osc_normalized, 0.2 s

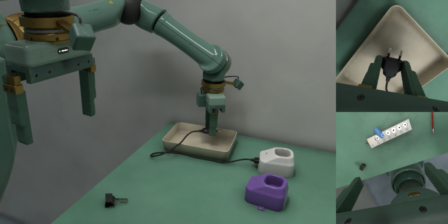R 408 57 280, 0 0 -100, 0 -100 0, 110. L 412 607 56, 0 1 -100, 63 -77 -1, 34. Camera 785 -249 475, -49 79 -37, 85 53 1

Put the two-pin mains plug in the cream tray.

[0.000, 0.000, 0.000, 0.000, 0.000, 0.000, -1.00, 0.003, 0.000, -0.141, 0.000, 0.000, 0.000, 0.56]
